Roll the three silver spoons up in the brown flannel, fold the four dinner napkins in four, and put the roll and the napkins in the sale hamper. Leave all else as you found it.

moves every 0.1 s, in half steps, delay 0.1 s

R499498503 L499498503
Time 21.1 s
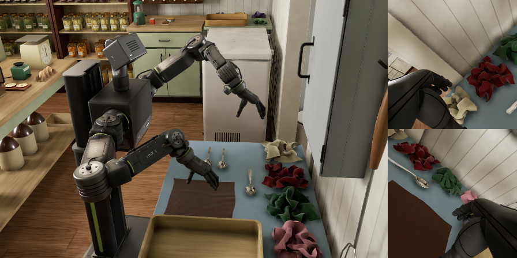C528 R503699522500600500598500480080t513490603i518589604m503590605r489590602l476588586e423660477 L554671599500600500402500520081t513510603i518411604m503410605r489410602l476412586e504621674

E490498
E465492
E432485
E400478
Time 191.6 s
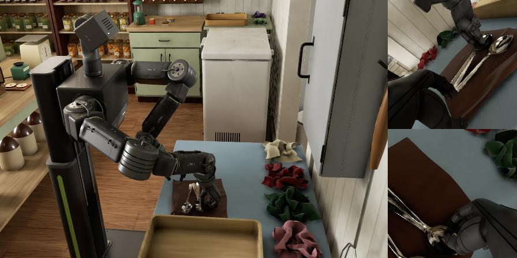C528 R504725524453588496588547506002t513535603i519550605m505549604r492536548l482535544e458641474 L477720561510599499401511513037t512486604i520436606m505436605r492466556l482467550e487625600

Rr500500499
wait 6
Rm499493496
Rt502515494
hold
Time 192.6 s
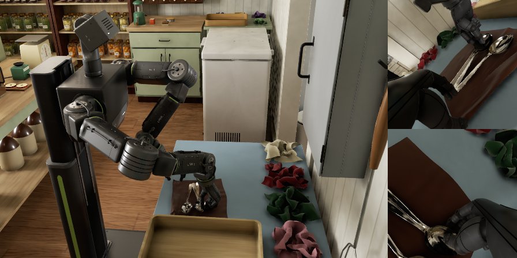C528 R504725524453588496588547506001t513535603i520549605m505548604r492536547l481535543e458641474 L477720561510599499401511513037t512486604i520436606m505436605r492466556l482467550e487625600

hold
hold
hold
hold
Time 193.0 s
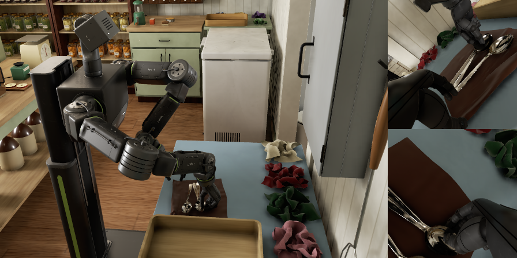C528 R504725524453588496588547506001t514535603i520549605m505548604r492536547l481535543e458641474 L477720561510599499401511513037t512486604i520436606m505436605r492466556l482467550e487625600

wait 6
Rm500493497
Rt501515493
hold
hold
hold
hold
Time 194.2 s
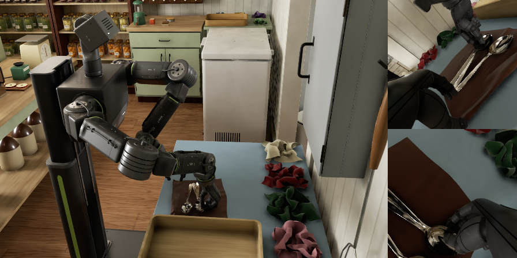C528 R504725524453588496588547506001t513535603i520550605m505549604r492536547l481535543e458641474 L477720561510599499401511513037t512486604i520436606m505436605r492466556l482467550e487625600

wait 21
R498496500
R498492502500500502500t502515493
R498486502501500504500m500492496
R496482503501500506500t502514493
R496480503499500508500t501515494i498490497m499491496
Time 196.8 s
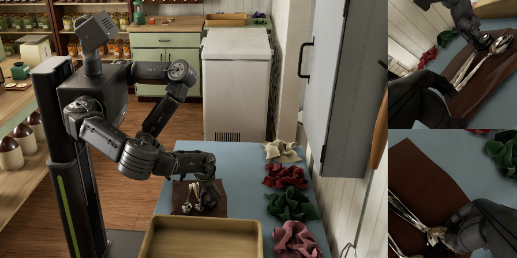C528 R504724524452588496587548507001t514536602i520549605m505549604r492536547l481535543e458641474 L477720561510599499401511513037t512486604i520436606m505436605r492466556l482467550e487625600

R496480503499500508500t501514494
R496482503499502510500
R496486503499502510500t502516493
R494490501499502510500
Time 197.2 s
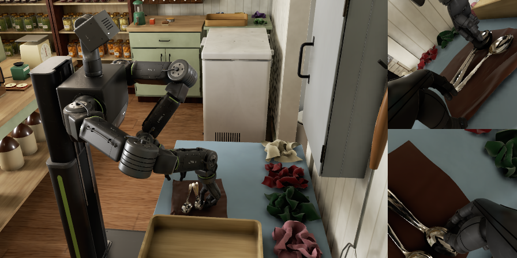C528 R504722524448586496585552506000t514536603i519549605m505547604r492536547l481535543e459640474 L477720561510599499401511513037t512486604i520436606m505436605r492466556l482467550e487625600

R490494501499504508500
R484498500499506508500t501516493i499490496
R480500501499508508500
R476500499501508508500
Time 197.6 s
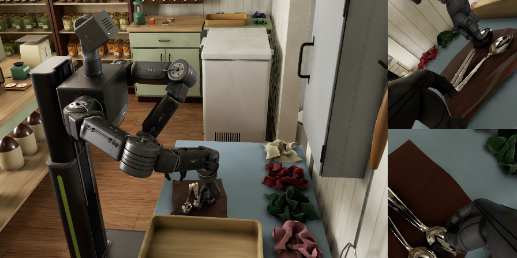C528 R502721524444583497583556504000t514536603i519549605m505547604r492536547l481535543e459639475 L477720561510599499401511513037t512486604i520436606m505436605r492466556l482467550e487625600

R472500500501508510500i498490496
R469500498501510510500
R467500498499510510500
R469500498499510508500
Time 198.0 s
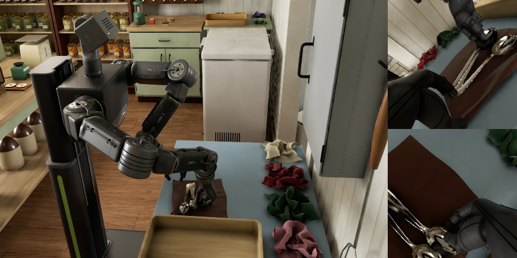C528 R499721523440580500580560501000t514536603i520549605m505547604r492536547l481535543e458640474 L477720561510599499401511513037t512486604i520436606m505436605r492466556l482467550e487625600

R469500498499510508500
R475500497499508506500
R480498499501508504500
R486498500
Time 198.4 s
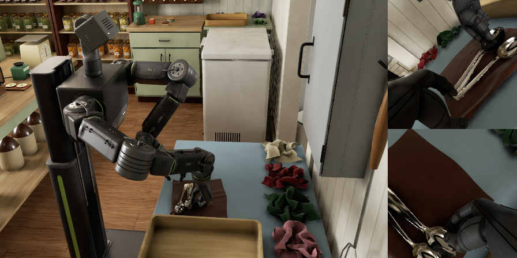C528 R494721523437578503578563497000t514536603i520549605m505547604r492536547l481535543e456640472 L477720561510599499401511513037t512486604i520436606m505436605r492466556l482467550e487625600

R490498501500502502500
hold
hold
hold
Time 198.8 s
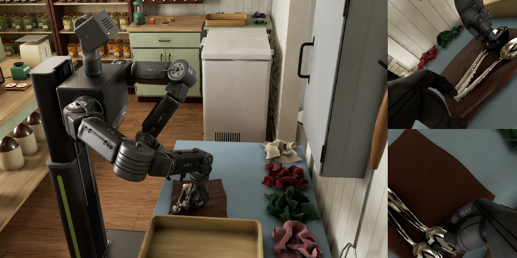C528 R492721523436577505577564495000t514536603i520549605m505547604r492536547l481535543e455640471 L477720561510599499401511513037t512486604i520436606m505436605r492466556l482467550e487625600

R500494502500500502500e507492505
R500490502501502506500
R500486502499502510500
R500482502500504512500
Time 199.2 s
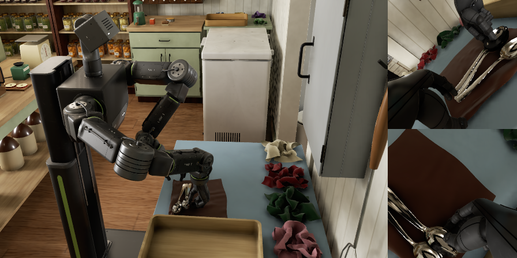C528 R492721523435576505576565495000t514536603i520549605m505547604r492536547l481535543e456639472 L477720561510599499401511513037t512486604i520436606m505436605r492466556l482467550e487625600

R500484502500504512500
R498486502501504510500
R494490501501506508500
R488494502501508506500t500517492m500494497
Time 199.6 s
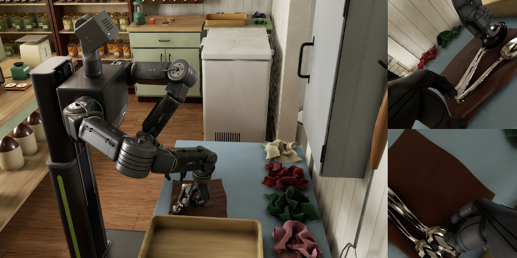C528 R493718523431572506572569494000t514536603i520549605m505547604r492536547l481535543e457638473 L477720561510599499401511513037t512486604i520436606m505436605r492466556l482467550e487625600

R480498501501514504500
R472500502500516502500
R468500502500518502500
R466500502500518502500
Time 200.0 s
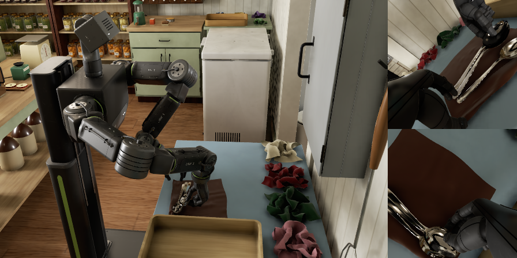C528 R490718523430570510569571490000t514536603i520549605m505547604r492536547l481535543e456638472 L477720561510599499401511513037t512486604i520436606m505436605r492466556l482467550e487625600

R470500502500514502500
R474502501500510502500
R484504500
R490506501500504500500
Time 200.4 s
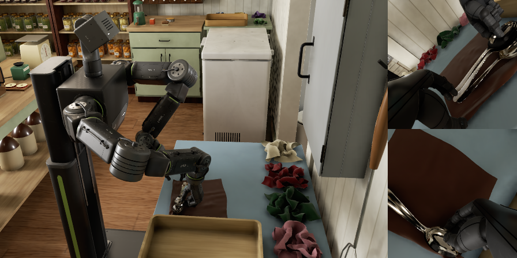C528 R486718523430570516568572485000t514536603i520549605m505547604r492536547l481535543e453639469 L477720561510599499401511513037t512486604i520436606m505436605r492466556l482467550e487625600

R496508503
R498510502
R498510502
R498508502
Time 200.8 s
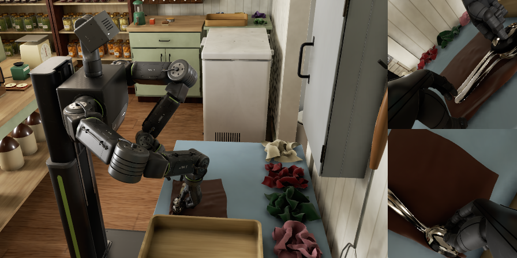C528 R485720523430569517567572483000t514536603i520549605m505547604r492536547l481535543e453639469 L477720561510599499401511513037t512486604i520436606m505436605r492466556l482467550e487625600

hold
R498502502
hold
hold
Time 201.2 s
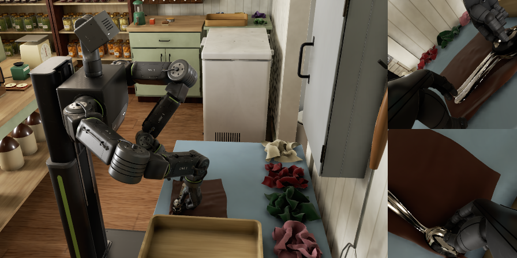C528 R485721523430570517567572483000t513536603i520549605m505547604r492536547l481535543e453640469 L477720561510599499401511513037t512486604i520436606m505436605r492466556l482467550e487625600

hold
Rt500513494i498492497m500495498
R500498502t500504498i499497499m500498499
R500498502497500496500t500499500i500501500m500501500
hold
R500498502497500494500m500501500
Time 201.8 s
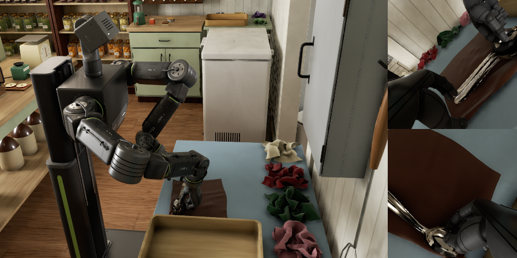C528 R485721523430570517568572483002t513534603i519549605m505548604r492536547l481535543e453640469 L477720561510599499401511513037t512486604i520436606m505436605r492466556l482467550e487625600

R500498502499500492500
R498496502499500490500t500497500i500503500m500503500
R498496502498500488500t500495500r500499501l500500501
R496496503496500486500t500490501i500507500m500507500l501498502
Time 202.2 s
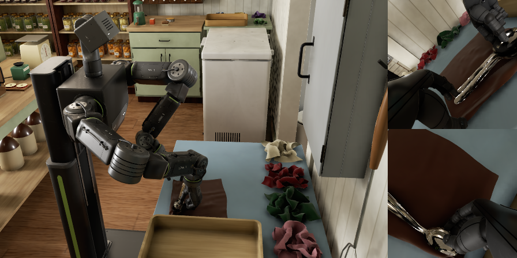C528 R485721523433572517570569483004t513533603i520551605m505550605r492536547l481535543e452640469 L477720561510599499401511513037t512486604i520436606m505436605r492466556l482467550e487625600

R496498501496500484500t500494501i500502500m500503501r500498505l501498503
R494498503495498480500t500493501i500504500m500505501r500500504l501498503
R494498503495496476500i500501500m500502500r500499503l500500505e487494490
R492498503492496471500t500495500i500503500m500503500r500500502
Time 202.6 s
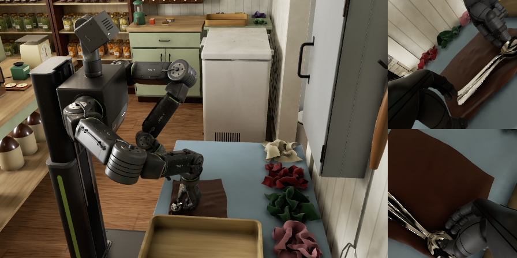C528 R485721523439578515575563482018t513525604i520556605m505555605r492534551l482533546e451639467 L477720561510599499401511513037t512486604i520436606m505436605r492466556l482467550e487625600

R490498503492496467500t500497500i500501500m500501500
R488498504491496463500t500497500i500502500m500502500r500500502
R488498504491494459500t500498500i500502500m500502500
R486500504490494455500t500497500i500503500m500503500r500500502
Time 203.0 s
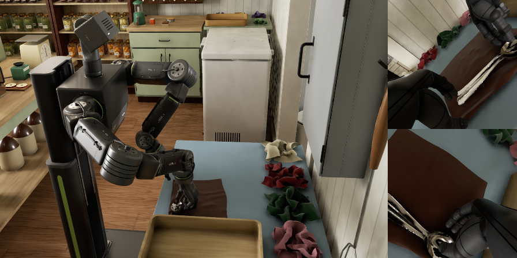C528 R485721523452587510585549481025t513521604i520558605m505558605r492534553l482533550e448639465 L477720561510599499401511513037t512486604i520436606m505436605r492466556l482467550e487625600

R486500504492494455500i500502500e474514485
R489498506493496465500e483510490
hold
hold
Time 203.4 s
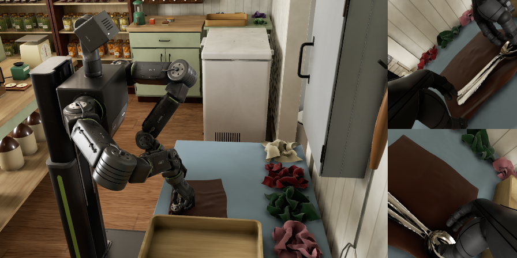C528 R484722523473596505594528482030t513518604i520561605m505561605r492534555l482533550e444640463 L477720561510599499401511513037t512486604i520436606m505436605r492466556l482467550e487625600

hold
hold
hold
R498500500500498500500
R498504500
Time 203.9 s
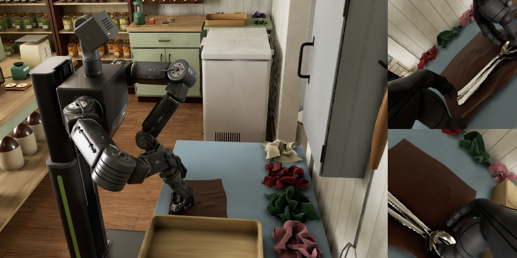C528 R483722523476597504595524482030t513518604i520561605m505561605r492534555l482533550e443641463 L477720561510599499401511513037t512486604i520436606m505436605r492466556l482467550e487625600

R496506501500496498500
R494510501499496496500
R494510501499496496500
R494510501499496496500
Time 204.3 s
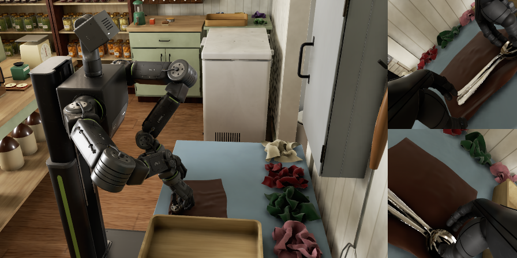C528 R483723523477597504596523484030t513518604i520561605m505561605r492534555l482533550e443641463 L477720561510599499401511513037t512486604i520436606m505436605r492466556l482467550e487625600

R494510501499496496500
R494508501
hold
hold
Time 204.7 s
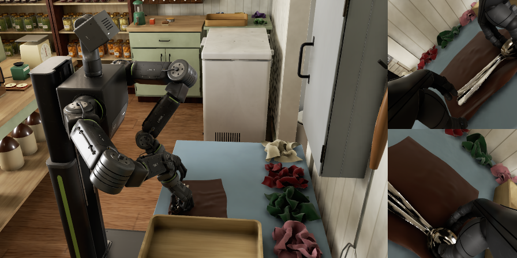C528 R483724523479598503597521486030t513518604i520561605m505561605r492534555l482533550e442642462 L477720561510599499401511513037t512486604i520436606m505436605r492466556l482467550e487625600

R498500500
hold
Rt499500500
hold
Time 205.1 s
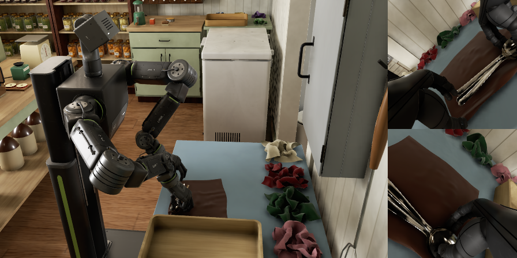C528 R482725523479598503597521486030t513518604i520561605m505561605r492534555l482533550e442643462 L477720561510599499401511513037t512486604i520436606m505436605r492466556l482467550e487625600

Rt499502500i500498500m500498500
R496500503500500502500t500505499m500498499
R494500503501500504500t501511498i500495499m500495499r500500498l501500498
R492502503501500508500t502517496i499492498m500492498
R492502503501500508500t501509498i500496499m500496499r500500498
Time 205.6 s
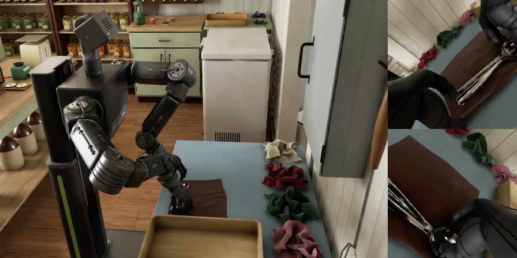C528 R482725523478598503597522486024t513522604i520558605m505558605r492534555l482533549e442642462 L477720561510599499401511513037t512486604i520436606m505436605r492466556l482467550e487625600

R494502503501500510500i500497500m500498500r500500498l500500498
R494502503502500512500t500500501i500499500r500500498l500500498
R496502503502500512500i500498500
R498500502502500514500r500501499
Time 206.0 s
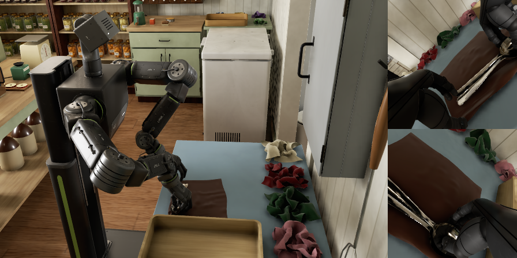C528 R481725523474596504595527486013t513529603i520555605m505555604r492534552l482533547e443642462 L477720561510599499401511513037t512486604i520436606m505436605r492466556l482467550e487625600

R500502502502500516500
R502502502502500516500t500503500i500497500m500497500
R504502501502500518500t500503499
R504500501502500518500t500504499i500497500
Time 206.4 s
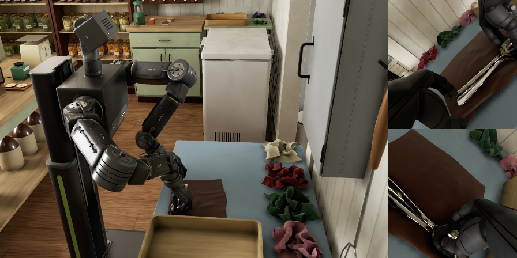C528 R481725523466594505593534486013t513529603i520554605m505554604r492535551l482533546e444641463 L477720561510599499401511513037t512486604i520436606m505436605r492466556l482467550e487625600

R506500501503500520500e520490512
R508498501504500518500t500505499i499497499m500498499
R506498501504500514500i499496499m500497499
Rt500504499
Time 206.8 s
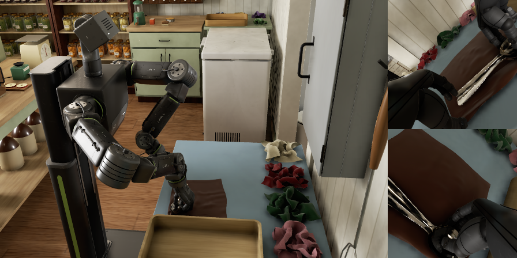C528 R482725523457590506589544487011t513529603i520553605m505553605r492535551l482533546e446640465 L477720561510599499401511513037t512486604i520436606m505436605r492466556l482467550e487625600

Rt501505498m500497499
Rt501506498i500496499m500497499l500501500
Rt501508498i500496499m500496499r500500499l500501499
Rt501508498i499495499
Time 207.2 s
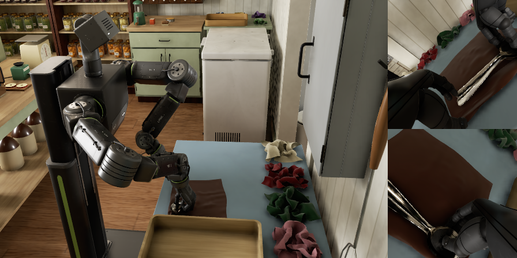C528 R482725523454588507587547487008t513530603i519552605m505551604r492535551l482533546e447639465 L477720561510599499401511513037t512486604i520436606m505436605r492466556l482467550e487625600

Rt501509497i499495498m500495498
Rt501511497i499493498m500494498r500500499l500500499
Rt501512496
Rt501513495i499493497m499493497r500501499
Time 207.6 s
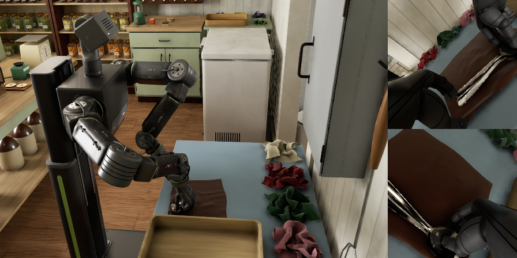C528 R482725523454588507587547487007t513531603i520551605m505550604r492535550l482534545e447639465 L477720561510599499401511513037t512486604i520436606m505436605r492466556l482467550e487625600

Rt502515494i499492497m499492497r499501499l500500499
Rt502516493i499491497r499501498
Rt502517493m500492496l500501499
Rt502517493i498491497
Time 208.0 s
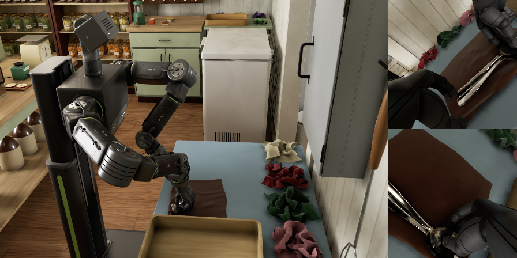C528 R482725523454588507587547487006t513531603i520550605m505550605r491536548l482534544e447639465 L477720561510599499401511513037t512486604i520436606m505436605r492466556l482467550e487625600

Rm500491496l500501499
Rt502517493m499492496
hold
Rr500500499
Ri499491497
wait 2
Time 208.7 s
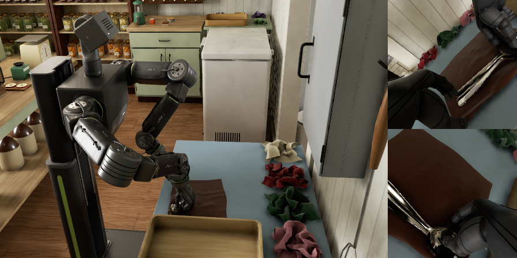C528 R483725523454588507587547487005t513531603i519550605m504550604r491536547l481535543e447639465 L477720561510599499401511513037t512486604i520436606m505436605r492466556l482467550e487625600

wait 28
Ri498490496
hold
Rt502517493
hold
hold
hold
hold
hold
hold
hold
hold
hold
hold
hold
hold
hold
hold
hold
Rt501517493
hold
hold
Rt502517493
hold
hold
hold
hold
hold
hold
R502498502498498502500
R506496501499496504500
R512494502499494506500
R517492504499494506500
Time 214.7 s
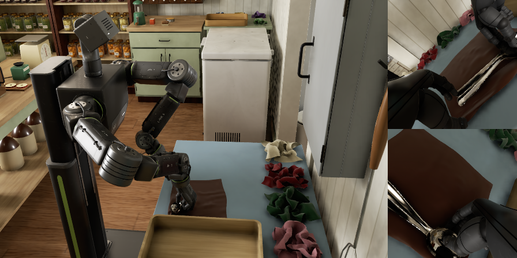C528 R483725523452588507587548488005t512532603i519550605m504549604r491536547l481535543e448639465 L477720561510599499401511513037t512486604i520436606m505436605r492466556l482467550e487625600

R519492504501494506500
R519492504501492504500m500491496
R519496504500492502500i499491497
R519498504500492500500t502516494
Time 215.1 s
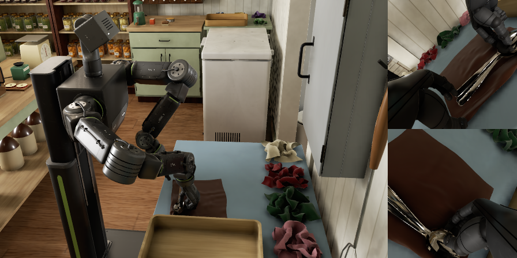C528 R486724523449586505586551491004t512533603i519549605m504549604r491536547l481535543e450638467 L477720561510599499401511513037t512486604i520436606m505436605r492466556l482467550e487625600

R519502504500492500500
R519504504500492498500
R517506504500492498500
R512506502499494496500t502516493i499490496m500491496
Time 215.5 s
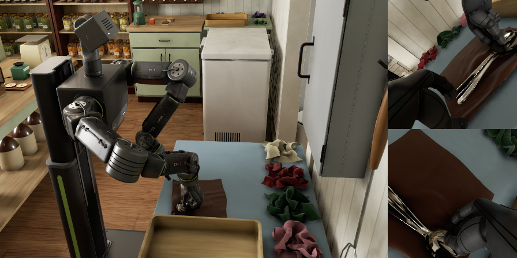C528 R489724523449586503586551495001t512534603i519548605m504548604r491536547l481535543e452638468 L477720561510599499401511513037t512486604i520436606m505436605r492466556l482467550e487625600

R508504503
Rt503516493
hold
hold
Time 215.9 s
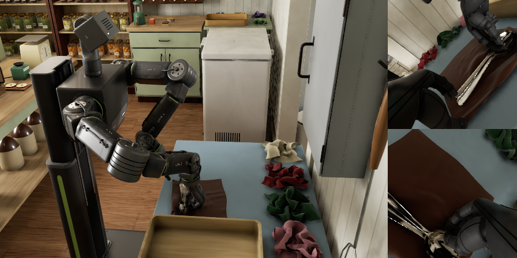C528 R490724523450587502587550497001t511533603i519547604m505547604r491536547l481535543e453639469 L477720561511599499401511513037t512486604i520436606m505436605r492466556l482467550e487625600

Ri498492497
hold
hold
Rm500493497
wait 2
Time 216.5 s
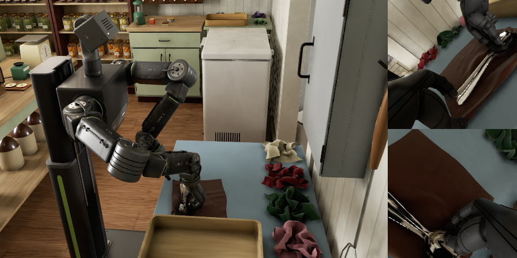C528 R491724523450587502587550497001t511533603i519547604m505547604r491536547l481535543e453639469 L477720561510599499401511513037t512486604i520436606m505436605r492466556l482467550e487625600

R498498502t504517493
hold
hold
hold
hold
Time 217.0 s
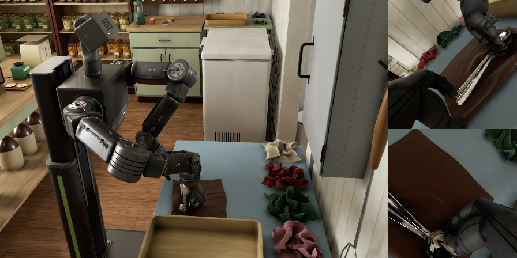C528 R491724523450587502587550497001t512533603i519547605m505547604r491536547l481535543e453639469 L477720561510599499401511513037t512486604i520436606m505436605r492466556l482467550e487625600

Rm500493496
hold
hold
Rt502512495i500495498m499495497
R498502500t501503499i500498500m499498500
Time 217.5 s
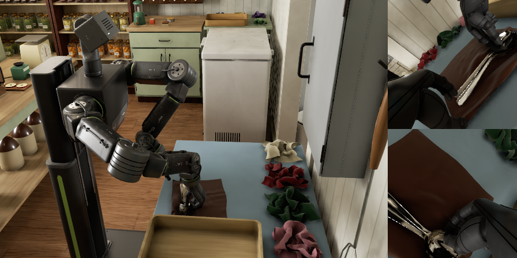C528 R491724523450587502587550497001t512533603i519547605m506547604r491536547l481535543e453639469 L477720561510599499401511513037t512486604i520436606m505436605r492466556l482467550e487625600

R500502500500500498500t500499500i500501500m500501500
R500500502499500496500
R500498502499498494500t500499500i499501500m500501500
R500496502499498492500t500501500
